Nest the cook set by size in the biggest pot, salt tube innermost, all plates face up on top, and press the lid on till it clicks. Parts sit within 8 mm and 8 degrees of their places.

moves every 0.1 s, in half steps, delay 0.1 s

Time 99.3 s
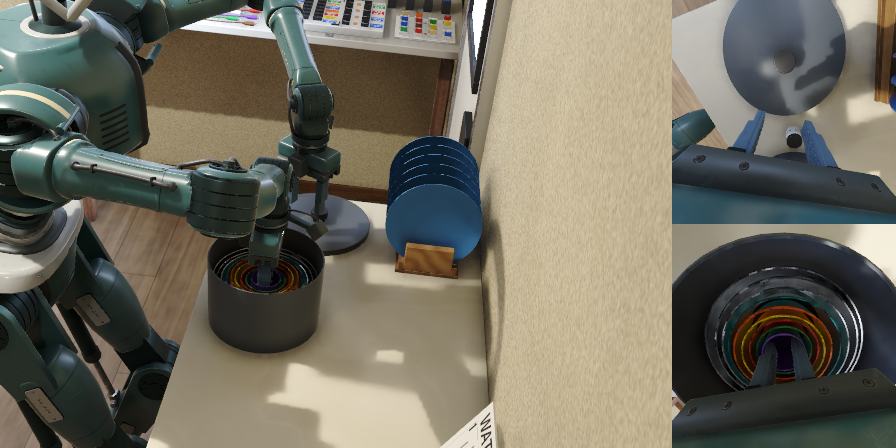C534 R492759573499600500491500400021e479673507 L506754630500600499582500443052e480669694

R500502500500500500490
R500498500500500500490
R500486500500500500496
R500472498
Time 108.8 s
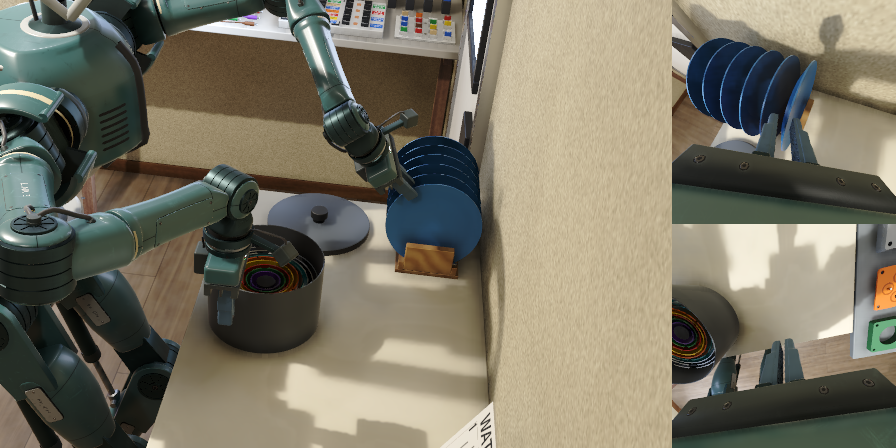C534 R479731519499600500492500400005e431667463 L555735619560574530514527405018e491659662

L508510504
L504504502
hold
L500486502
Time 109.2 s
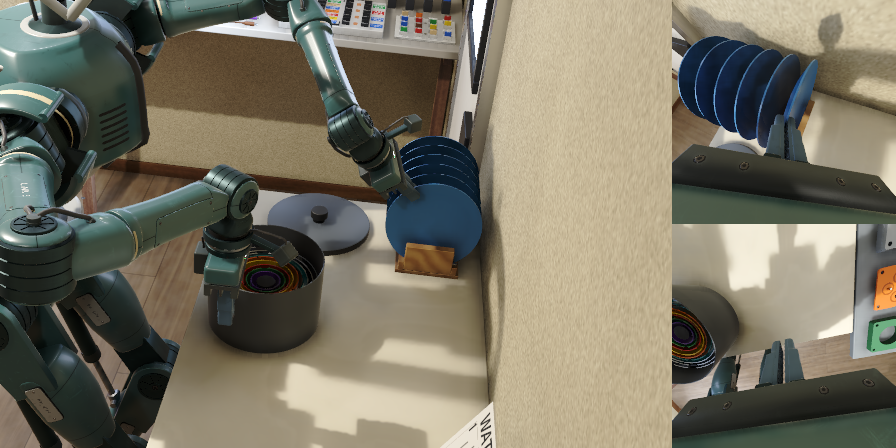C534 R479731519499600501492500400005e431667463 L556737619560574530514528405002e491660661

L500468502
L500438502
L498410500
L488402493492502500500e477446523
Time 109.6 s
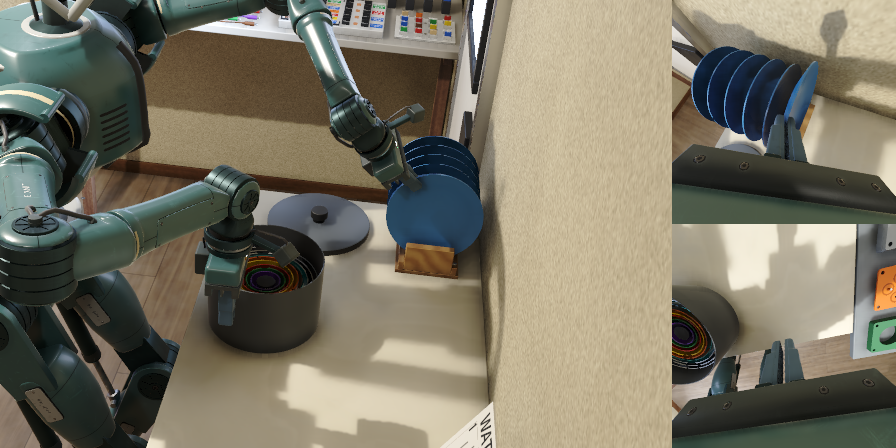C534 R479731519499600501492500400005e431667463 L556726620560574530514528405002e489654663

L473422487482504507500e476454533
L459444480475506511500
L445460475469508514500
L434474471467508516500
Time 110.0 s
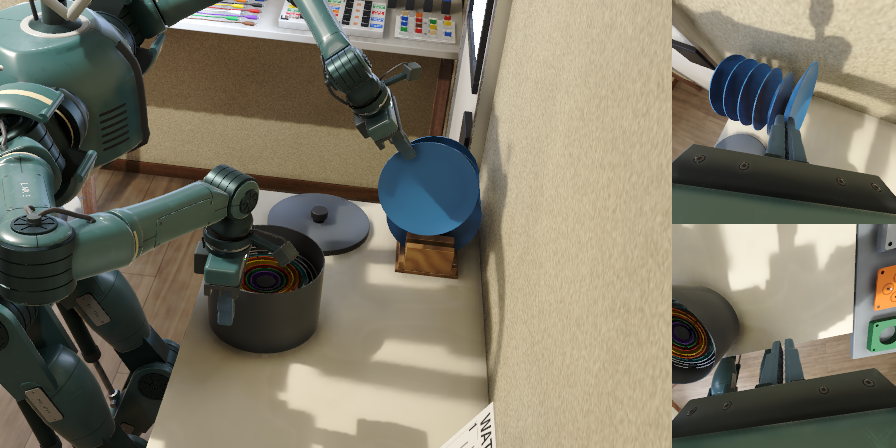C534 R479731519499600501492500400005e431667463 L549714616556581518509515402002e485648669

L432484470467508516500
L430492470467508516500
L428498470467508518500
L428502470467508518500
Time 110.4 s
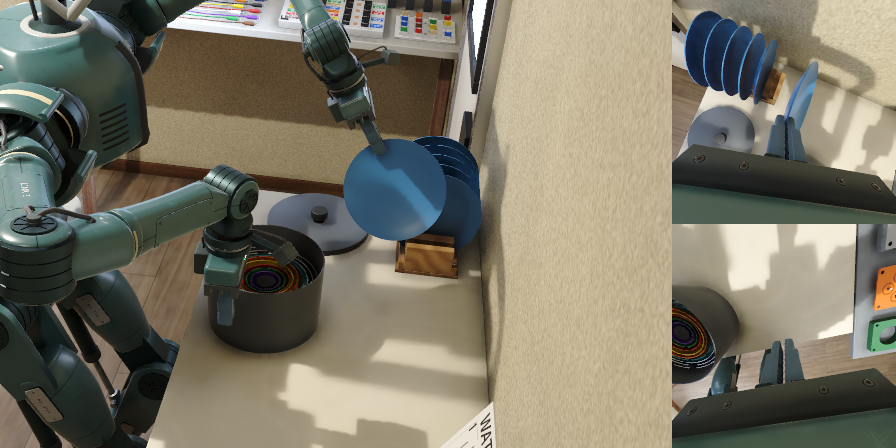C534 R479731519499600501492500400005e431667463 L533710609545589491503489401002e480649683

L428504468467506516500
L428506470467506516500e482520543
L426506470467508516500e482522541
L428508470465508516500e482528541
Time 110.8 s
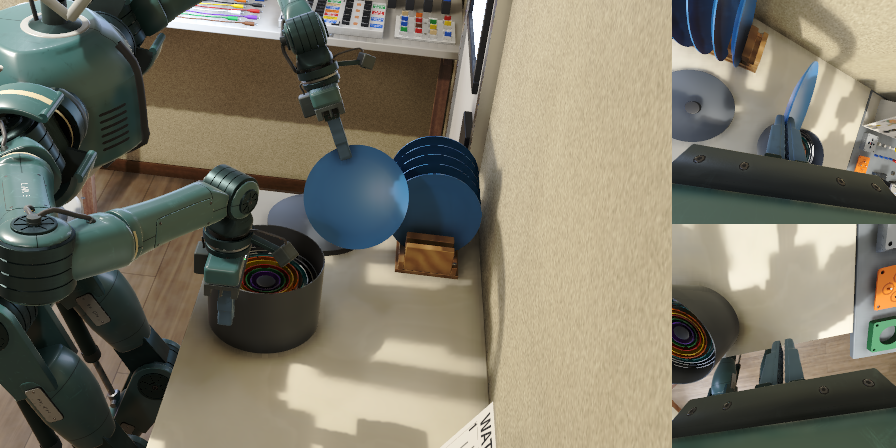C534 R479731519499600501492500400005e431667463 L518711603534588468500466406002e477653692

L428510470465508516500e482532541
L428514470467508518500
L428516470467508518500
L432520472467508516500
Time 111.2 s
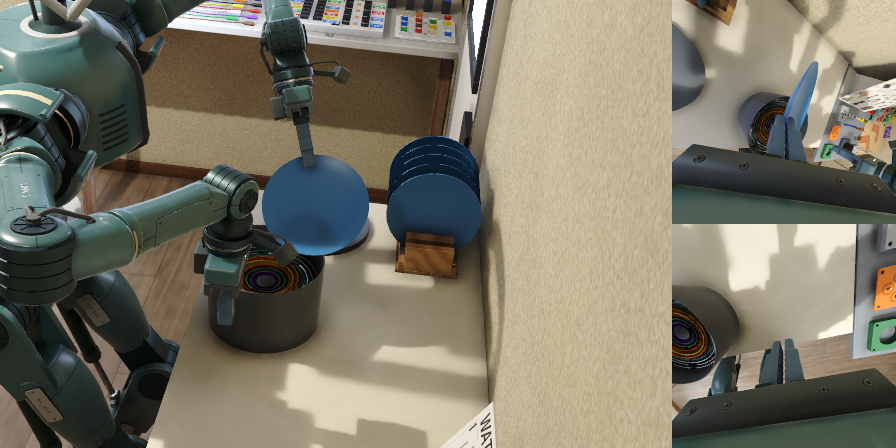C534 R479731519499600501492500400005e431667463 L503714597522581445501444417002e474660699

L435526473467508516500
L443534477467508516500
L455546480467508516500
L471558487473506511500e491552517
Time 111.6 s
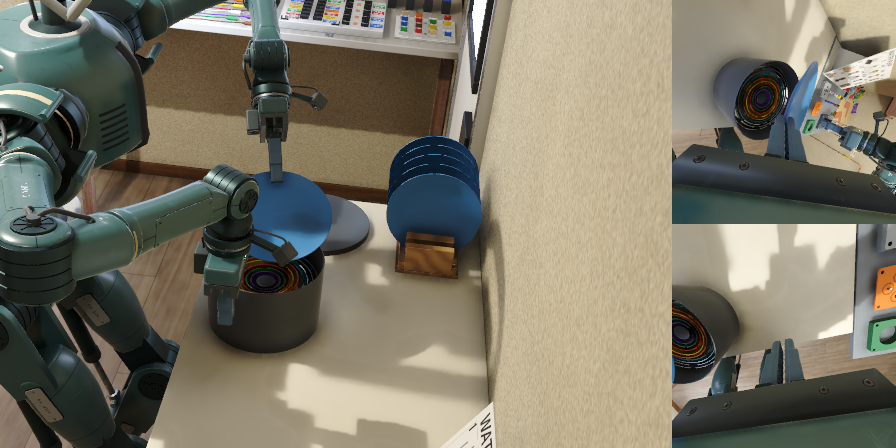C534 R479731519499600501492500400005e431667463 L491721592510567426504426433002e471671705

L488566495486504507500
L496554500
L500528500
hold
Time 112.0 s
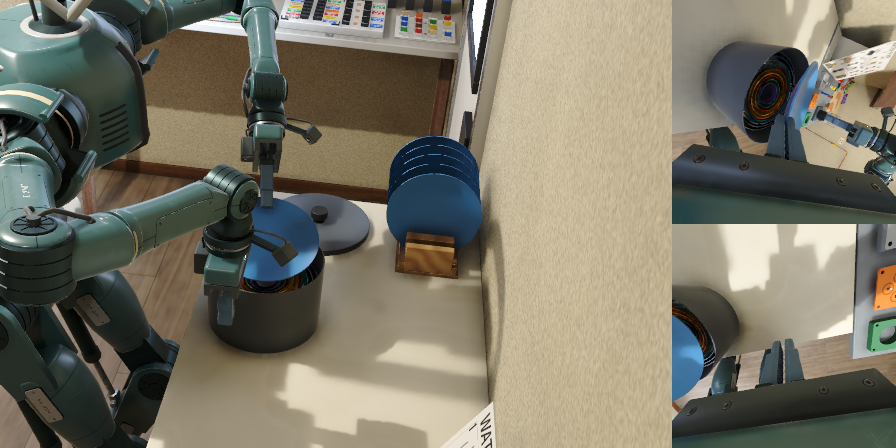C534 R479731519499600501492500400005e431667463 L489731591506563422506422437002e471677705

hold
hold
L504500500
L508502500498500500500
L506516500
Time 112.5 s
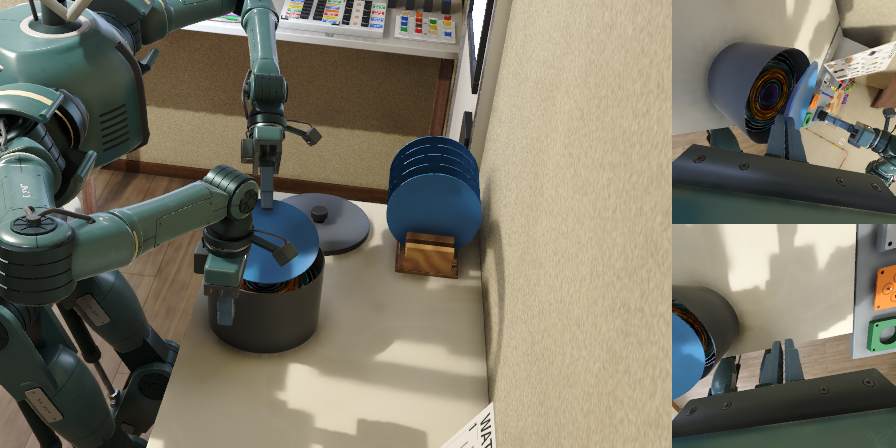C534 R479731519499600501492500400005e431667463 L490731591507563423506422437002e472677705

L502530500496500500500
L500538500
L500536500496500498500
L500536500
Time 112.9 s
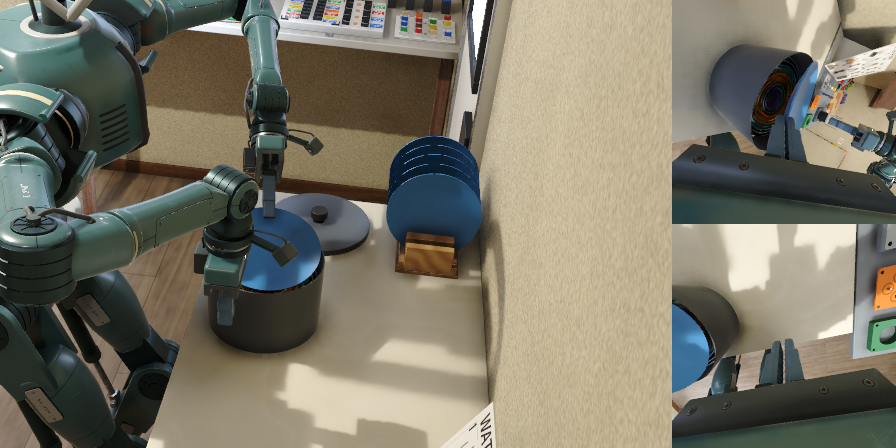C534 R479731519499600500492500400005e431667463 L491737591506561421505421439002e472682704

L498536500496500500500
L500526500
L500514500502500500510
L500504498514500501500e515486485
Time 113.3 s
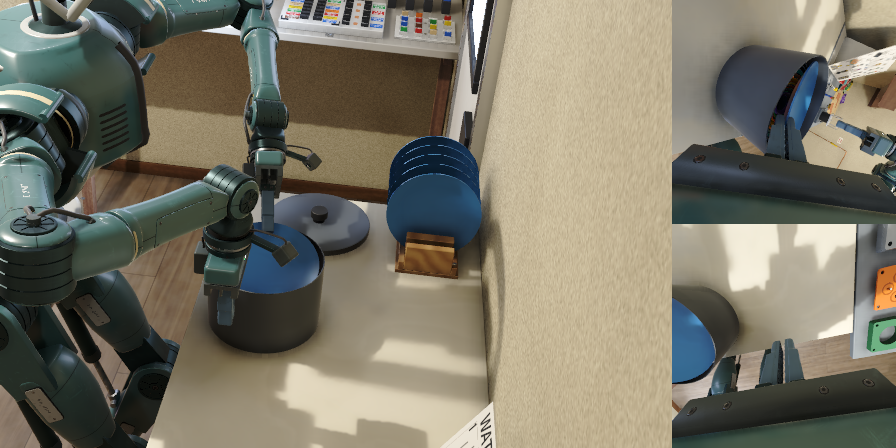C534 R479731519499600500492500400005e431667463 L491744591507560420505420440002e472685704

L500498496526500503513
L500500498534500504500
L500502500538498504500
L500498502538498502500
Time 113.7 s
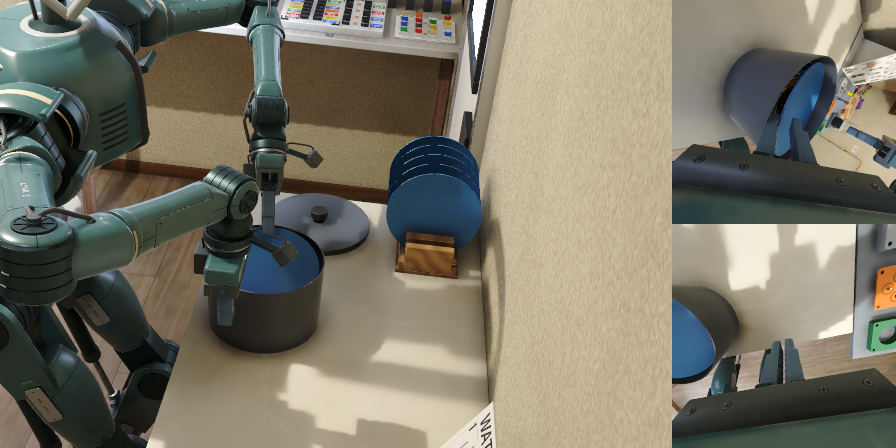C534 R479731519499600501492500400005e431667463 L490744590505574433507433426018e479679697

L500494506538500502500
L501486512534500502500
L501474518530500502500
L505458524522500499500e501452486
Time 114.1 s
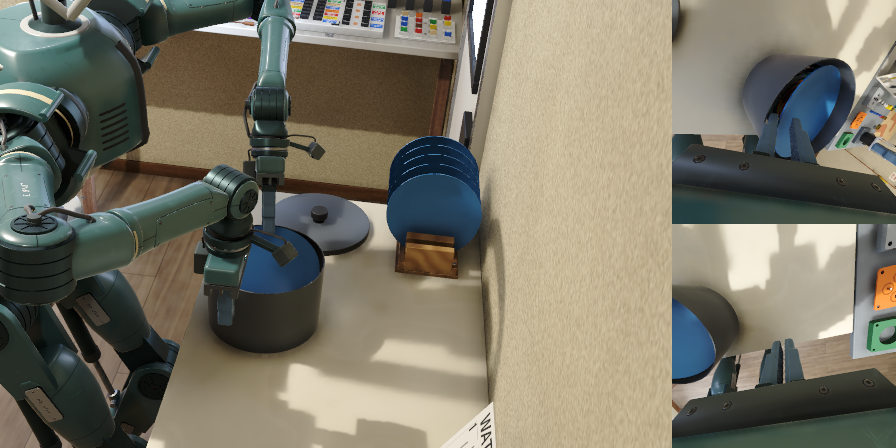C534 R479731519499600500492500400005e431667463 L491743592504588452508452413018e483673690

L517444527516498493500e490450503
L540436534517498485500e486448505
L564434539523496479500e488446497
L580436540529496476500e493446484
